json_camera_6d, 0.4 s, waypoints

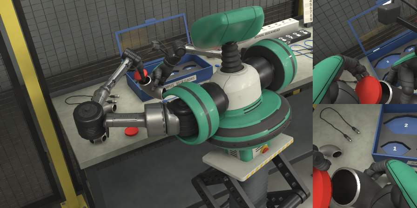R -24 -68 1665, -38 92 -10, -31 -2 95, 51, tips 13 15 124, 24 80 125, 6 83 125, -10 43 56, -22 41 51. L -68 -130 1596, 26 60 76, 39 65 -65, 52, tips 14 -13 124, 24 -80 125, 7 -81 125, -10 -43 56, -22 -42 51. Base. Camera 977, -11 -83 -55
{"right": {"position": [-0.024, -0.068, 1.665], "rotation": [-0.870, -0.397, -0.291, -0.308, -0.023, 0.951], "gripper": 0.051, "thumb": [0.013, 0.015, 0.124], "index": [0.024, 0.080, 0.125], "middle": [0.006, 0.083, 0.125], "ring": [-0.010, 0.043, 0.056], "little": [-0.022, 0.041, 0.051]}, "left": {"position": [-0.068, -0.130, 1.596], "rotation": [0.882, -0.466, 0.068, 0.394, 0.651, -0.648], "gripper": 0.052, "thumb": [0.014, -0.013, 0.124], "index": [0.024, -0.080, 0.125], "middle": [0.007, -0.081, 0.125], "ring": [-0.010, -0.043, 0.056], "little": [-0.022, -0.042, 0.051]}, "base": [0.000, 0.000, 0.000]}

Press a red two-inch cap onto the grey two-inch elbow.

{"right": {"position": [-0.023, -0.069, 1.664], "rotation": [-0.871, -0.395, -0.294, -0.309, -0.025, 0.951], "gripper": 0.037, "thumb": [0.018, 0.052, 0.113], "index": [0.021, 0.058, 0.120], "middle": [0.006, 0.061, 0.119], "ring": [-0.010, 0.043, 0.055], "little": [-0.022, 0.042, 0.050]}, "left": {"position": [-0.066, -0.130, 1.598], "rotation": [0.889, -0.451, 0.079, 0.390, 0.654, -0.648], "gripper": 0.037, "thumb": [0.018, -0.047, 0.116], "index": [0.021, -0.063, 0.122], "middle": [0.006, -0.065, 0.122], "ring": [-0.011, -0.042, 0.056], "little": [-0.022, -0.042, 0.051]}, "base": [0.000, 0.000, 0.000]}
